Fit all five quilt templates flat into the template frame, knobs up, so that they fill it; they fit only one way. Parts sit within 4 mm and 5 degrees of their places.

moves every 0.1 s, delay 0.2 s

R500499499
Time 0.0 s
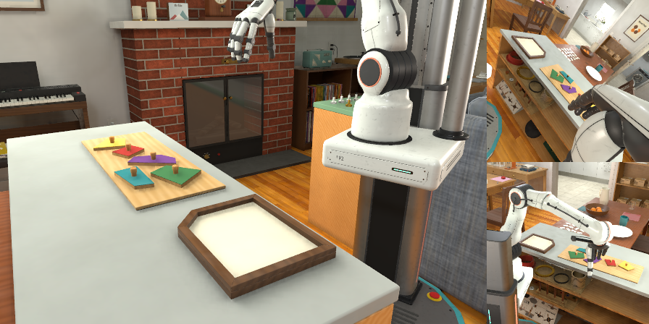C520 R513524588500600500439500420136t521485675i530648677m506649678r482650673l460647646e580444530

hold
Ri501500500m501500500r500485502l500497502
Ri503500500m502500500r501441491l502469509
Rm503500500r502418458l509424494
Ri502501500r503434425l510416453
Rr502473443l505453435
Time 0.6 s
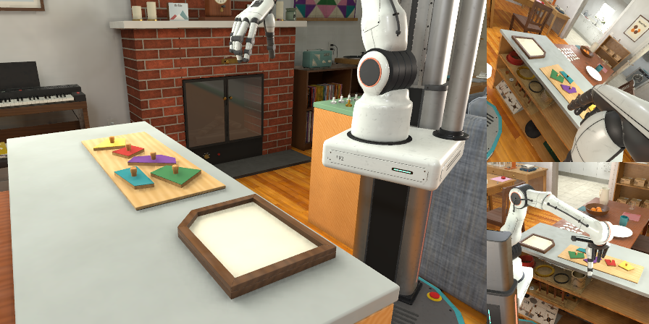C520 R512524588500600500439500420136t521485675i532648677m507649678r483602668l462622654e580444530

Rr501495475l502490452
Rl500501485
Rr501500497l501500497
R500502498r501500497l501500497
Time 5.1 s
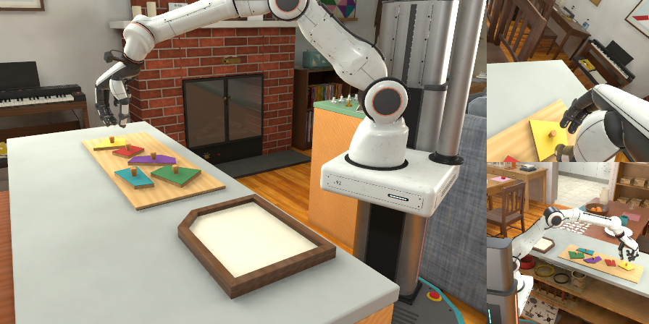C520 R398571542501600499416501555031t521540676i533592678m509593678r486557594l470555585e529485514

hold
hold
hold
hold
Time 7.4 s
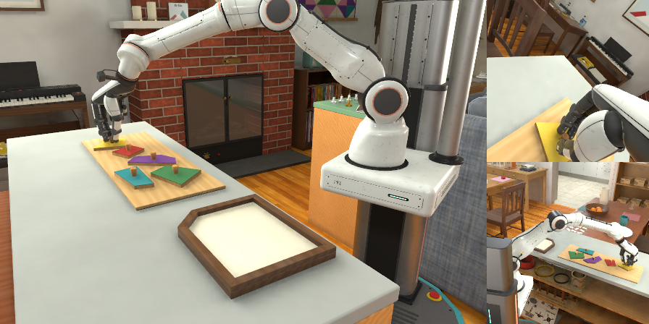C520 R394582541500600500418500557007t521549677i534576679m509580678r486557594l470556585e524491514

R501496500r500500496l501501496
R502491499i500497499m500495498r500500496l501501496
R504479497500499500500i500497500r500500496l501501496
R508470492500497500500r500500496
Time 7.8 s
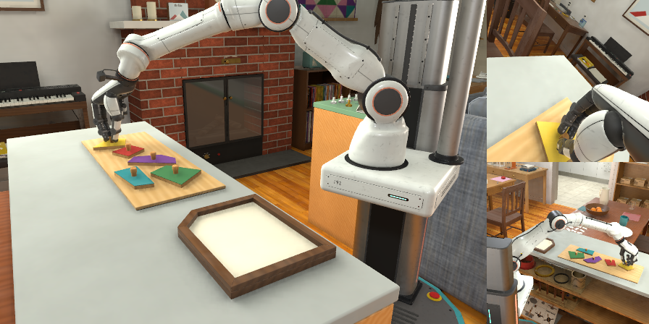C520 R394582541500600500418500557006t522551676i533577677m509579678r486557590l470556581e524491514

R517469481500492500500t500507498r500501496l500501497
R527478469500487500500r500501496l500501497
R533487462500484500500
R535495461500484499500t500508498i499497499r499501497l500501497
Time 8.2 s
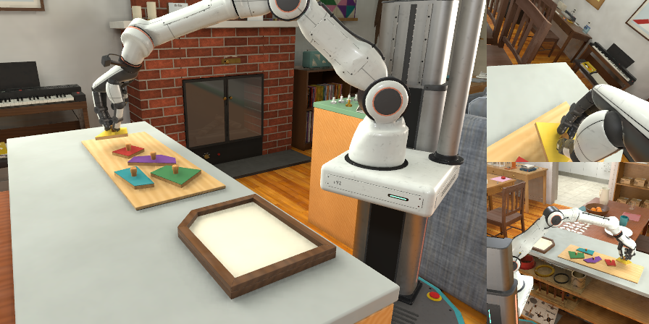C520 R400571535499600500413499550005t522551676i534576678m509579678r486557585l470558576e530484513

R536499460500483499500t500509498i499496499m499494498
R536499459499482499500t500509497r499502498l500501498
R536499459499483499500t500509497
R536500459499483499500r500502499
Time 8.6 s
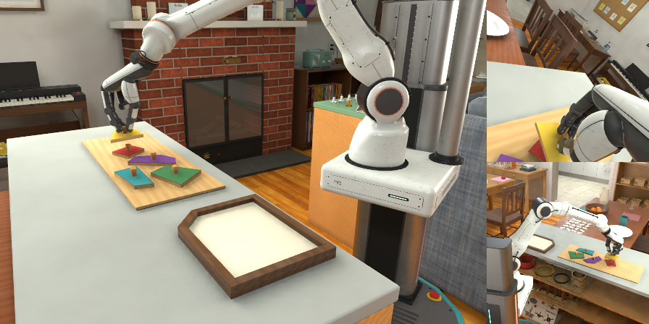C520 R415569519499600502404498527004t522551677i534576678m509579678r486558581l469559573e545472508

R536500460499483499500r500502499
R536500459498482499500
R535500460498483499500
R535500459499483498500
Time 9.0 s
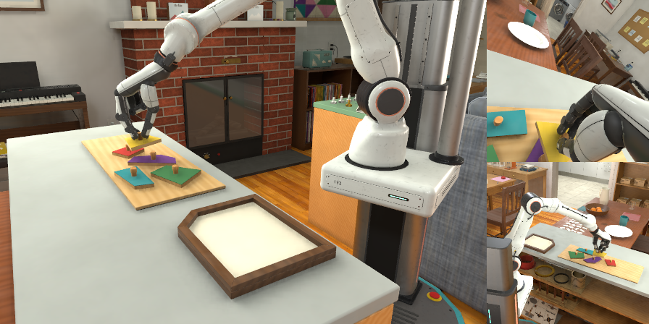C520 R431569501499600502400498501004t522551676i534576678m508578678r486561580l469559572e558464505

R535499459499483498500
R535499459499483499500
R535500460498482499500
R535500459498482499500
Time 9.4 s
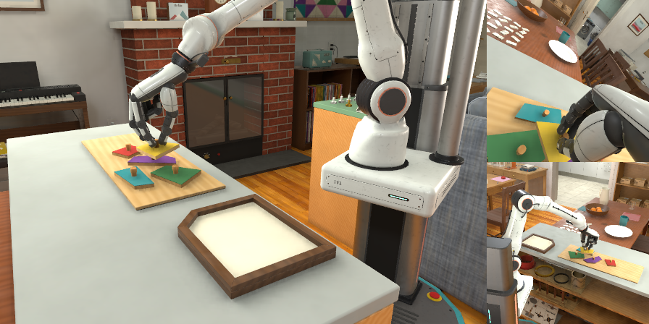C520 R446569484499600502403499475004t522551676i534576678m508578678r486561580l469559572e570460503

R535500459499483499500
R536500458499483498500
R535500459499483498500
R535500460498482499500
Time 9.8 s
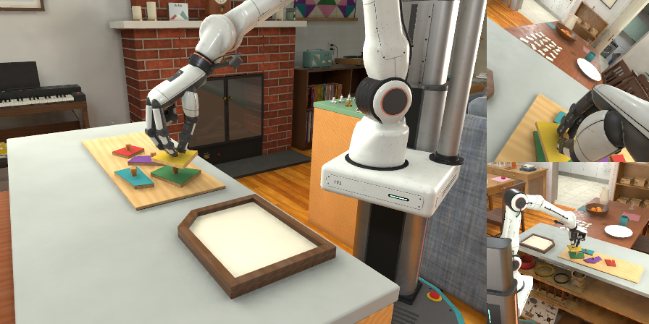C520 R462569467498600502413499451004t522551676i534576678m508578678r486561580l469559572e579458503

R535499460498482499500
R535499460499483498500
R535500459499483498500
R535500458499483499500
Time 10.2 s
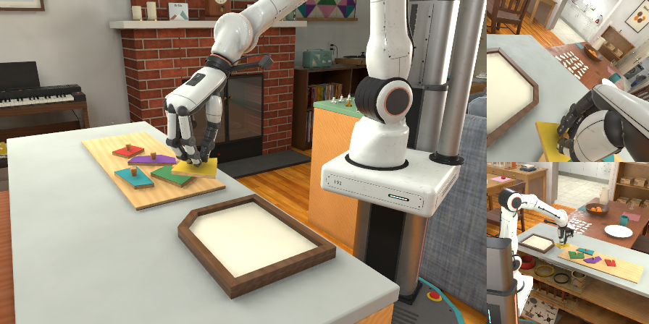C520 R477569449499600501429500430004t522551676i534576678m508578678r486561580l469559572e586457503

R534500460499483499500
R535502460498483499500
R531507464498484499500
R526512469499487498500
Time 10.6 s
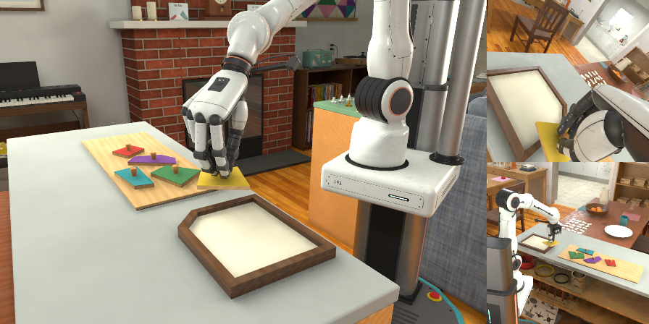C520 R493569432499600501449501414004t522551676i534576678m508578678r486561580l469559572e589457502

R517515480499491498500
R509516489498495499500
R504512496
R501506499
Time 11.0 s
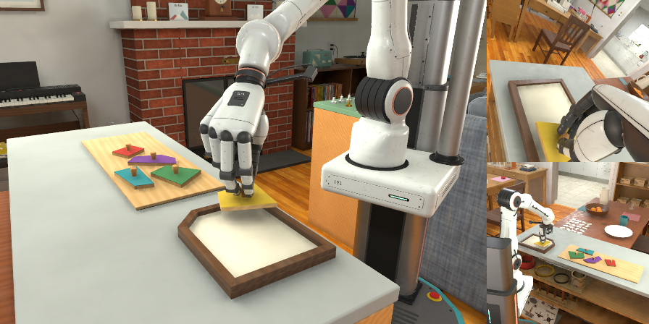C520 R503574421499600501464501407004t522552676i534576678m508578678r486561580l469559572e586457500

R500502501
Rt499505499i499498499m500496498
hold
R500499500
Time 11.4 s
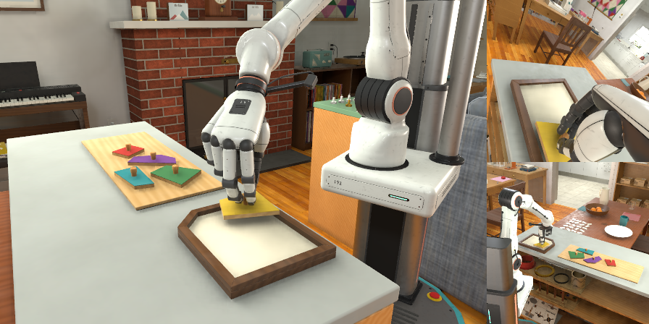C520 R503577420500600500465500406004t522551676i534576678m508578678r486561580l469559572e584458499

Rt500506498l500500501
hold
hold
hold
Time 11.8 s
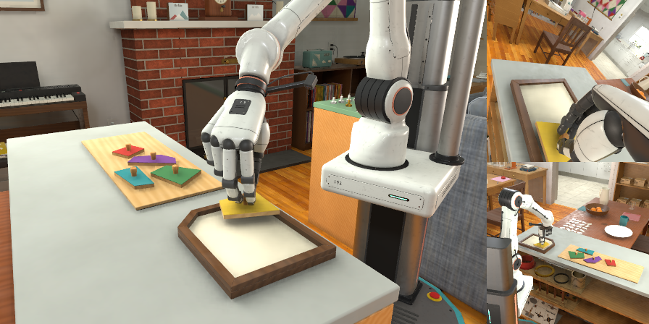C520 R503577420500600500465500406005t522551676i533576678m509578678r486561580l469559572e584458499

R500500501
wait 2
R500499500
R500499501500499500500
R500499501498498501500
R499500502497497501500
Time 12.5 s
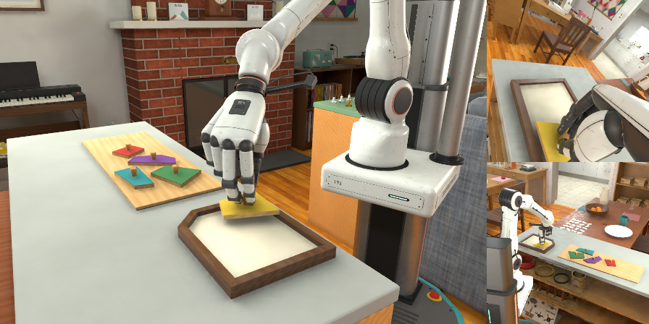C520 R503577420500600500465500406005t522551676i533576678m509578678r486561580l469559573e584458499

R499500502497497501500
R500501501
R500503501t499508498i499497499m500495498l501500500
R500505501t499506498i500498499m500496498
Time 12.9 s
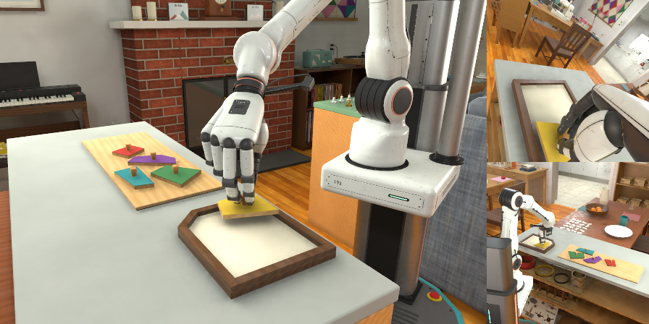C520 R503578420499600496469496405005t522551676i533576678m509578678r486561580l469559573e584458499

R500506501
R501505502
R502504504
R502503505
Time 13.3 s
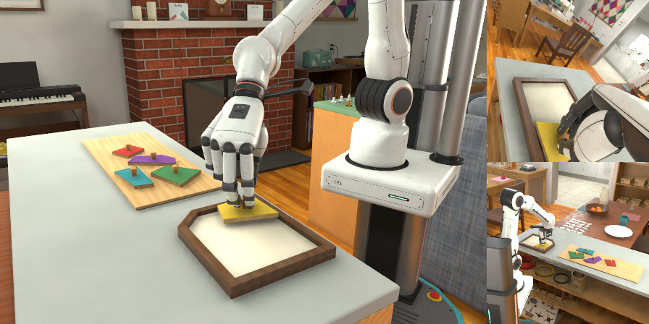C520 R502580421499600496469496405005t522551676i534576678m509578678r486561580l469559573e582458498

hold
hold
R500500500
R500501500
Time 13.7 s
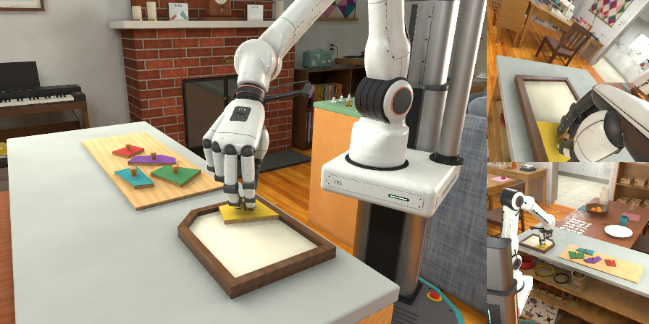C520 R503581422499600496468496405005t522551676i534576678m509579678r486561580l469559573e582458499

hold
R500500500
Rt500507498i499498499
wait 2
R500500500t500504499i500499500m500498499
Rt499500500i501500500m500499500
R500499500t500499500i500501500m500501500
R500498500t500498500i500502500m500502500
R500495500t500498500i500503500m500503500
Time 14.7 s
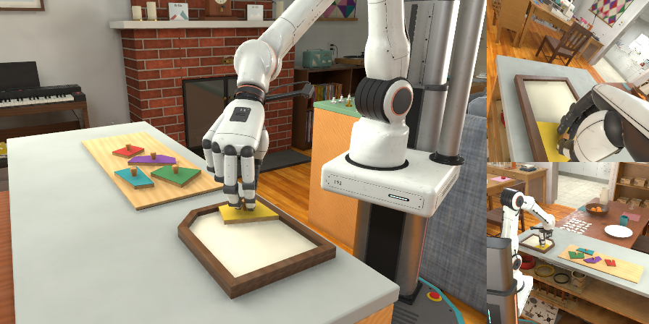C520 R503581422499600496468496405006t522550676i534576678m509579678r486561580l469559573e582458498

R500490501t500498500i500503500m500503500
R496480506500502500500t500492500i500511500m500510500r500497504l501498503
R490472513500504500500t500492500i500513500m500511500r500496505l501497505
R481476526500508499500t500495500r500498508l501497508
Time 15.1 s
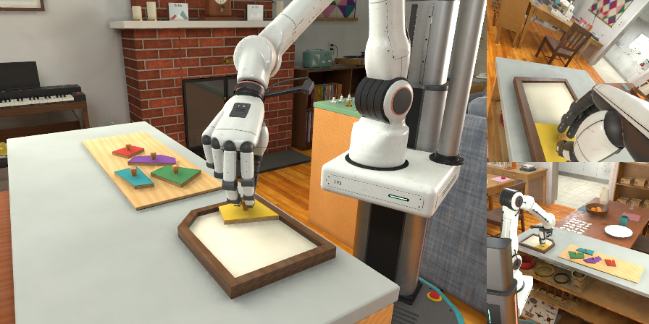C520 R503578422499600496468496405013t521547676i534580678m509583678r486561580l469559573e583458499

R471484538501512499500r500499505
R466492543501514499500l500500505
R466497544501515499500r500500503l500500503
R466500545502515499500r500500503
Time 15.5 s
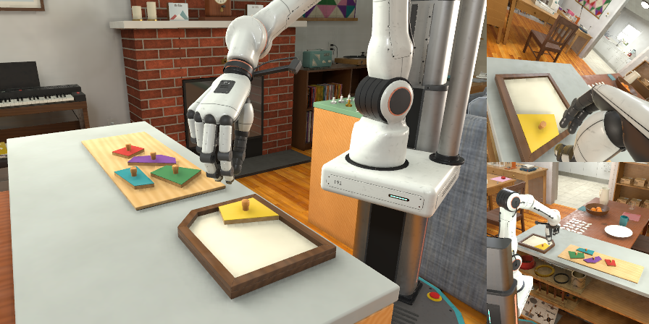C520 R492569434499600496455496411030t521540676i534592678m509592678r486557588l470556581e588457502

R465500545502515500500r500500503l501500502
R466501544502515500500r500500503
R465500545502515500500
R465500545502515500500
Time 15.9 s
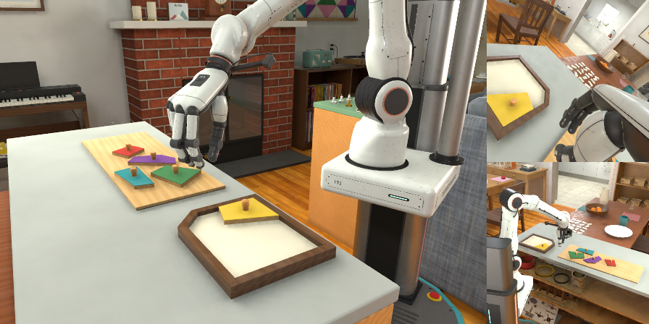C520 R477569453500600496436497423031t521540676i534592678m509593678r486557592l470556584e584457503

R466500544502515501500
R466500545502515501500
R465499545502515501500
R466500545502515500500
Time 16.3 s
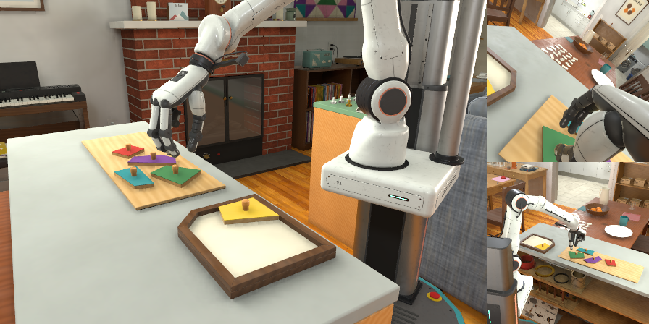C520 R462569471500600498421499439030t521540676i534592678m509593678r486557594l470556585e578458504

R466501544502515500500
R469503540502513501500
R472506536502512501500
R480510527502509501500
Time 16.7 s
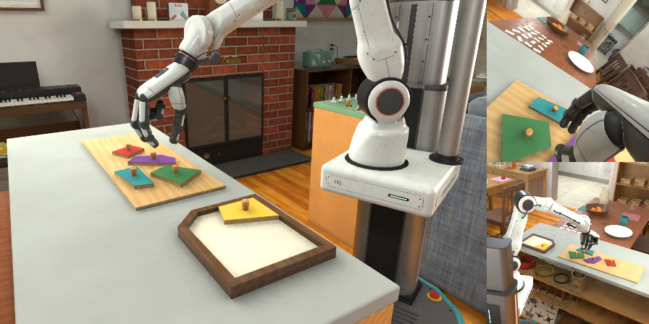C520 R446569490501600498409500458030t521540676i534592678m509593678r486557594l470556585e568461506

R487512517502506501500
R494510508
R498505502
R501502500
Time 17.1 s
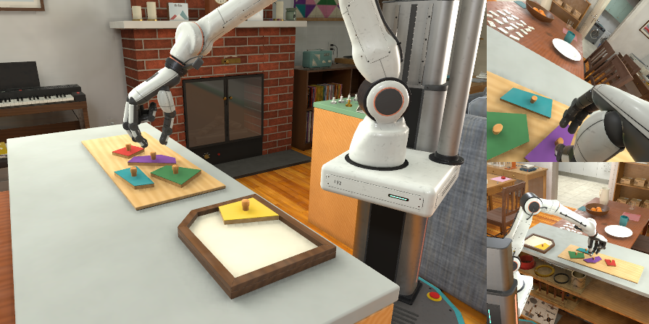C520 R438574500501600500405501468030t521540676i534592678m509593678r486557594l470556585e561463508

hold
hold
hold
R499508501t500504500i499496500m500495500
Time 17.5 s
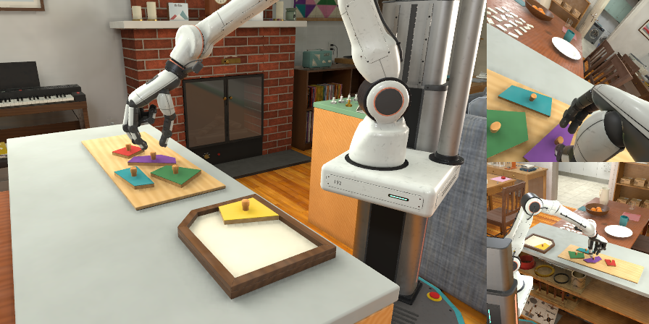C520 R438575501501600500405501468030t521540676i534592678m509593678r486557594l470556585e560464508

R498517501500501501500
R499519501t500504500i500496500m500495500
R501513500t500504500i500496500m500495500
R501506500m500495500
Rt500504500i500496500m500495500
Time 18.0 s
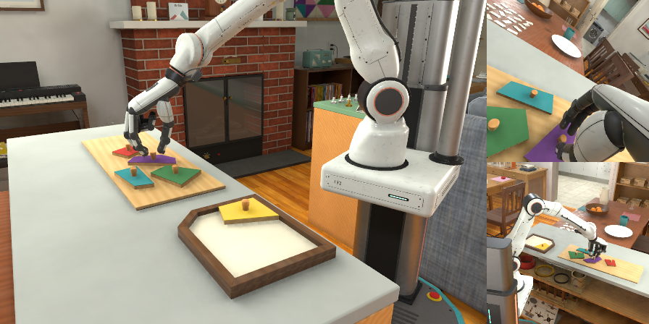C520 R437581501500600500405500469022t522544676i534588678m509588678r486557594l470556585e557465508

R501499500t500504500i500496500m500495500
Rt500504500i500496500m500495500
Rt499504500i500496500m500495500
Rt499499500i500496500m500500499
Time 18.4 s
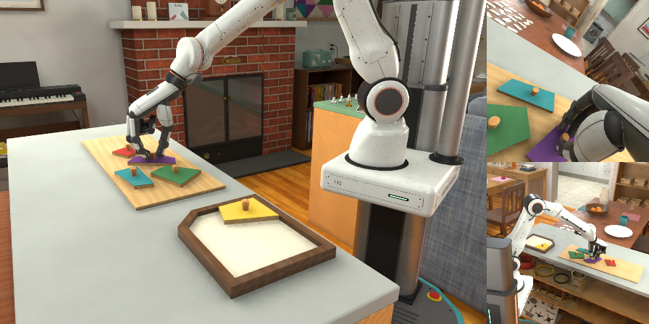C520 R437582501500600500405500469012t522549677i534583678m509581678r486557594l470556585e556465508

Ri500496500
Ri500496500
Rt500504499i499500500m500498500
Rt501508498i499499499m500497499r500500498l500500498
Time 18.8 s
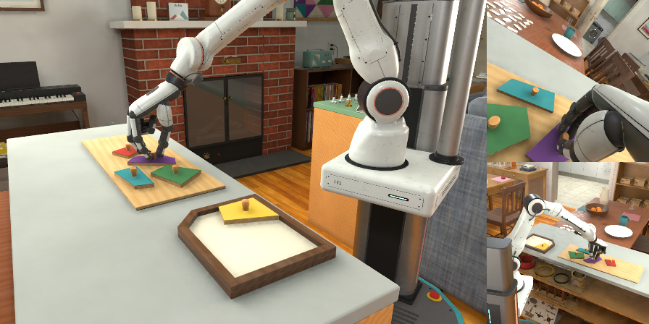C520 R437582501500600500405500469009t521549677i534579678m509579678r486557594l470556585e556465508

Rt501509498i499498499m500496499r500500496l501500496
R501499499r500500496
Rt500506499r500500496l501501496
Rr500500496l501501496
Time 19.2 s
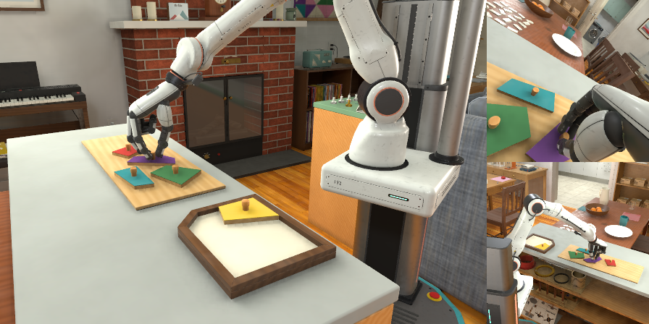C520 R437582501500600500405500469006t521551676i533578678m509579678r486557591l470556583e556465508

Rr500501496
R501499500t500506498r500501496l500501497
R501497500r500501496l500501497
R501494500
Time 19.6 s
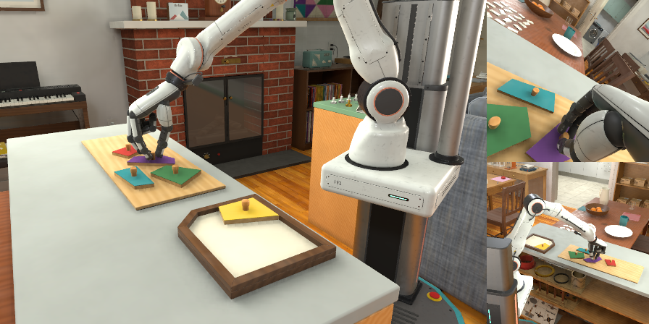C520 R437582501500600500405500469006t521551677i533578678m509579678r486557586l471557578e556465508

R502485498500499500500m500496498r499501497l500501497
R504473494500496500500
R509468483500490499500r499502498
R516474468500482498500t500507498i500496498l500501499
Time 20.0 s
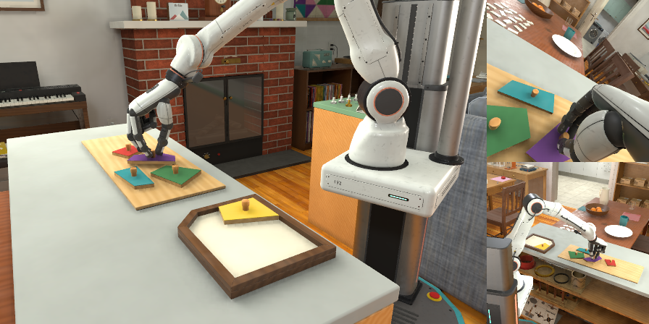C520 R438580501500600500405500469006t521551676i533578678m509579678r486558582l470558574e558465508

R520484458500476498500t500508498m500496498r500502499
R522493452500473497500t500509497m499495497
R523498449499472497500i499497499
R524500449498472497500m500495498
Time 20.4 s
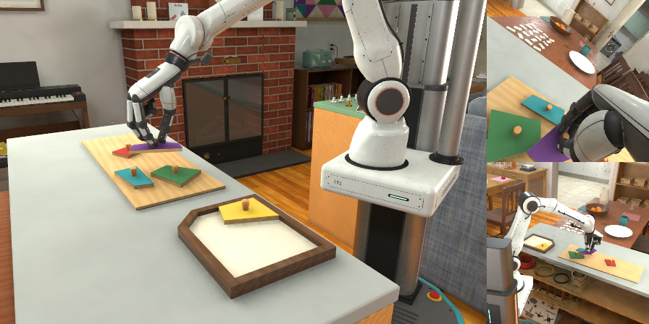C520 R444569489501600501415502447005t521551676i534577677m509578678r486560580l469560573e563462506

R524500450498472497500t500508498
R524500450498471496500
R524501451498472496500
R524500450497472496500
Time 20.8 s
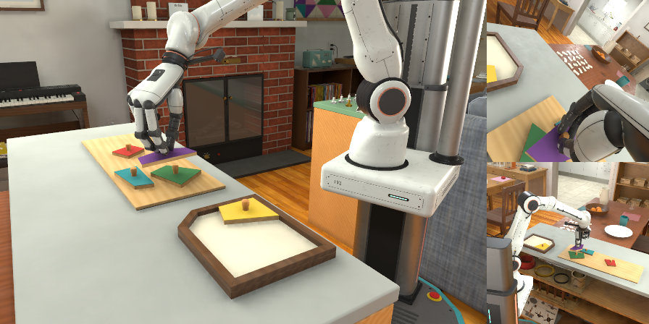C520 R454568467503600503445504417005t522552676i534578677m509578677r486560580l469560572e561463503

R524500450497472496500
R524500449497472496500
R524500450497472496500
R523500451497472496500
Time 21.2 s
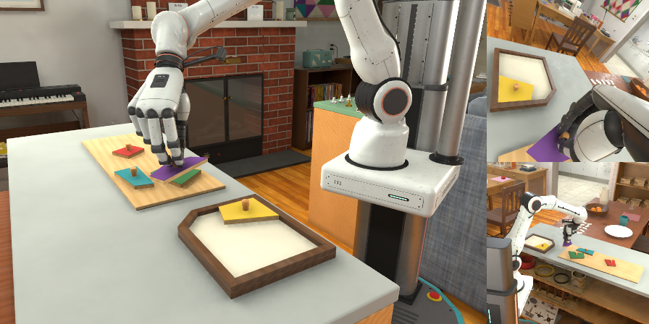C520 R465569446507600503485504401005t522552676i534578677m509578678r486560580l469560572e555466497

R524501450496472496500
R524501450496472496500
R522503454496474496500
R520508458497477496500
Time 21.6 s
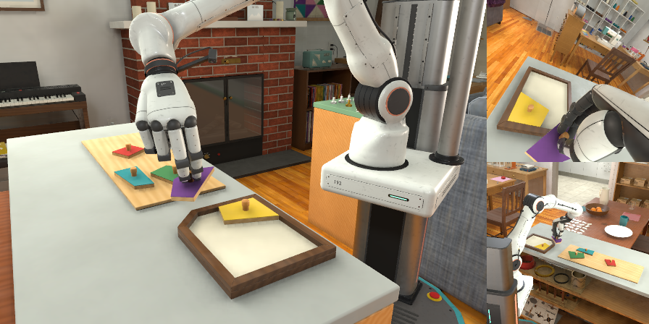C520 R476569425510599504527501404005t522552676i534578677m509578678r486560580l469560572e547472488

R515513469498483497500
R511517480498489498500
R505514491498495499500
R502509497
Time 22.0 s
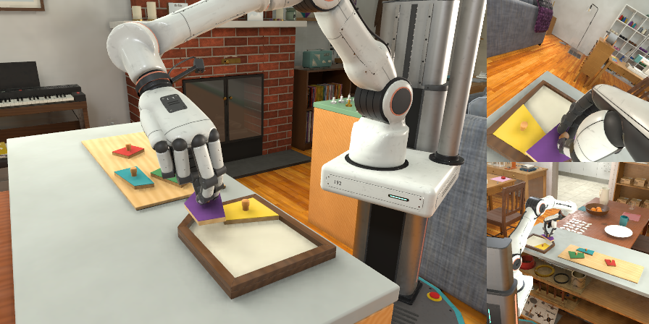C520 R484572407513599505558496419005t522552676i534578677m509578678r486560580l469560572e540481476

R501503500
Rt499505499i499498500m499496498
hold
hold
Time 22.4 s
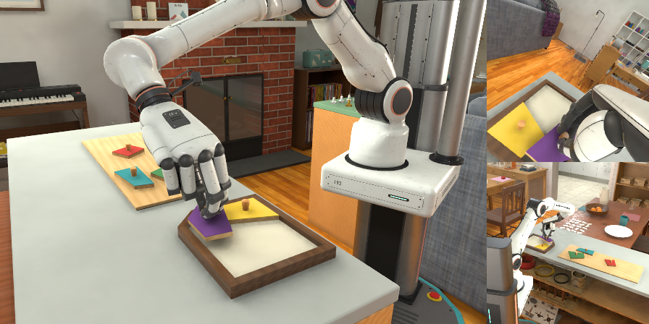C520 R486577405513599504562495421005t522552676i534578677m509578678r486560580l469560572e538484474

Rm500496498
hold
hold
R500499501
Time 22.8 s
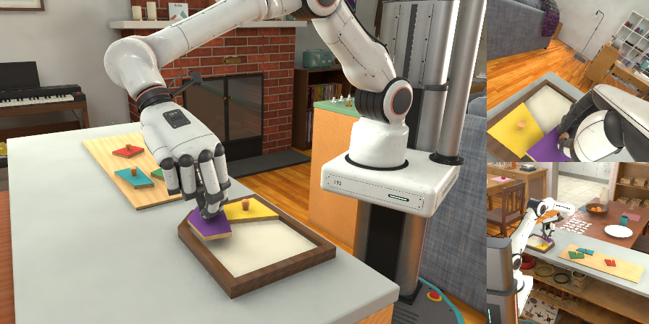C520 R486577405513599503561494421005t521551677i533578678m508578677r486560580l469560572e538484474

hold
hold
R501499501
hold
hold
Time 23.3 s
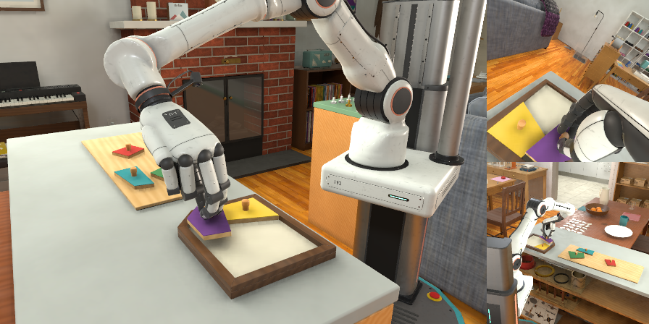C520 R486577405514599504561494421005t521551677i533578678m508578677r486560580l469560572e538484474

R501500501500499499500
R501502502499498497500
R501504502499498498500
R501505501
R501505500
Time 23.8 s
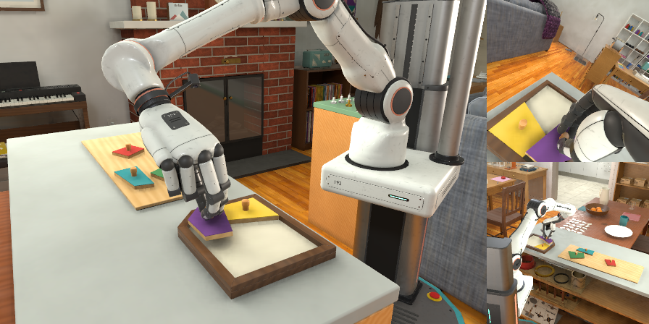C520 R486577405516599503563492422005t521551677i533578678m508578677r486560580l469560572e537485474

R500505500
R498503501
R497501502
R499501502499500502500
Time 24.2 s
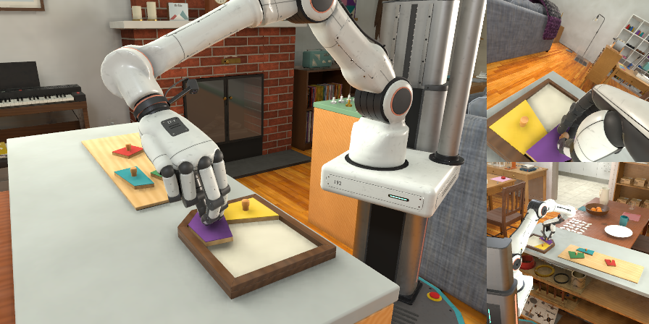C520 R486580405516599503563492423005t521551677i533578678m508578677r486560580l469560572e536486473

R502502501499500505500
R503502501499500507500t498506498i499497499
R503502501499500507500t498507497i499496498
R504502501499500507500t499508497m500495498
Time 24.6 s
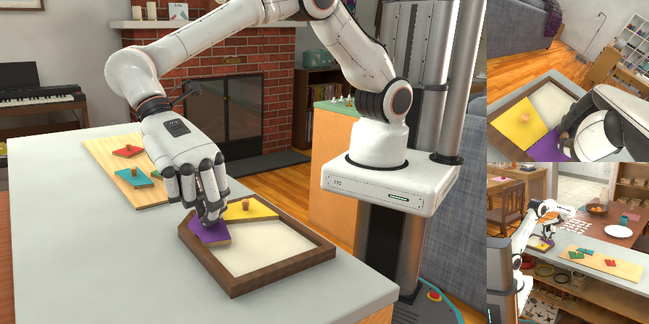C520 R485581406511599502563494423005t521552677i534578678m508578677r486560580l469560572e537485474

R504502501499500506500
hold
hold
hold
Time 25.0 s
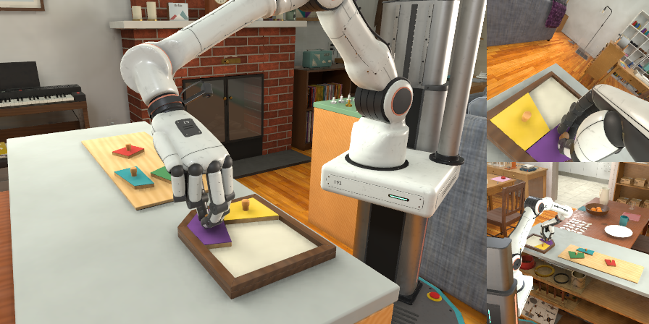C520 R486582406502600501564499423004t520552676i533578677m508577677r486560580l469560572e542480475

Rt500504499i500499500m500498499
R502500501t499500500i499500500m500499500
R502499501t500499500i500501500m500501500
R501498501t500499500i500502500m500502500
R501496501t500498500i500502500m500503500
R500491502t500498500i500502500m500503500
R499480506500501500500t501492500i500509500m500510500r500500504l501497503
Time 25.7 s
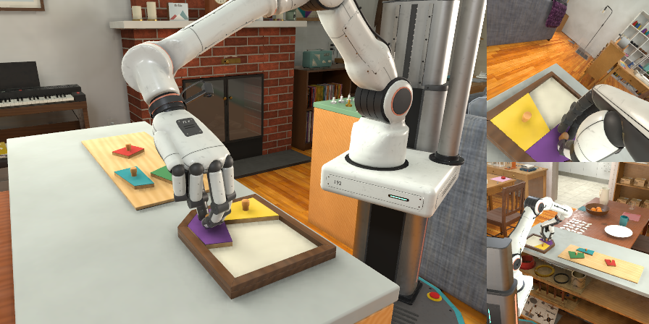C520 R486581406503600501564499423009t520549676i534580678m508579677r486560580l469560572e543479476

R496472513500502501500t501492500i500511500m500511500r500498505l500498504
R491473527500505501500m500509501r500496506l501498508
R486481541500508500500r500498508l500499505
R482490549500509499500i500501500
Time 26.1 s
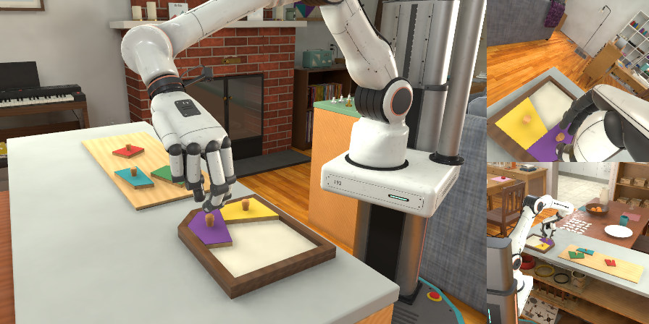C520 R484573410501600500562499421027t521542676i533590678m508590677r486559584l469557576e545477478

R482496550500509500500r500501505l500500502
R482499551501509500500r500500503l501500502
R482499551502509500500l501500502
R482500551501509500500l501500502
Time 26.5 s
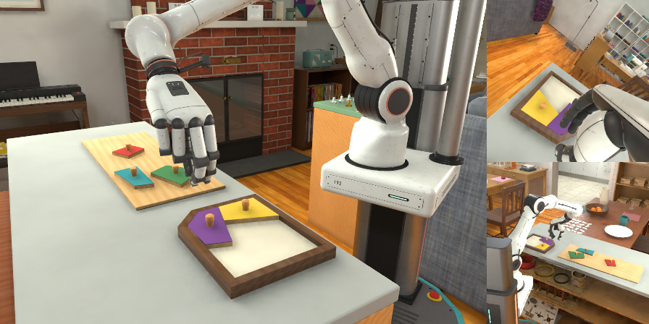C520 R476569430501600499550498414030t521540676i533592678m508593678r486558592l469556581e547472488

R482500551501510501500r500500501
R482499551501510501500l500499502
R482499550501509501500
R484503547501508500500
